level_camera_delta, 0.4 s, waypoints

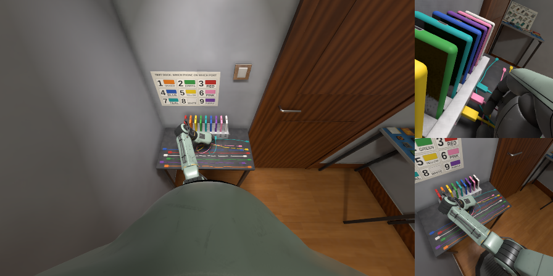R -10 837 561, 6 97 24, 100 -5 -3, 8, tips 20 37 129, 23 76 131, 8 53 81, -14 50 73. Base. Camera 1644, 0 82 58, 100 0 0

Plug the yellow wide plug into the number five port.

R500502500500500500498t501501500i500500500m500499507r500499506 B500500500
